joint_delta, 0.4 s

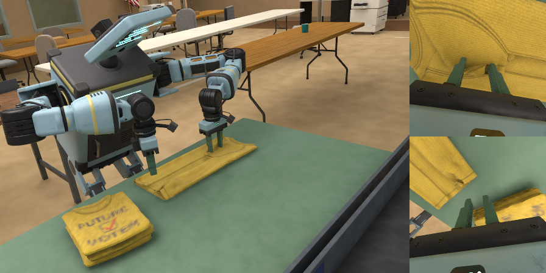R joints 132 30 -97 104 -80 86 7, 487 -105 929, 0 0 -100, 91 -41 0, 22. L joints 127 60 -109 131 -96 78 71, 385 254 831, -1 0 -100, 0 -100 0, 44. Torso joints 362. Base. Camera 1345 -589 1453, -70 58 -41, 67 74 -10

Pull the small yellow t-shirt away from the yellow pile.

R499500500500499499500500 L498518495547485503531500 T501
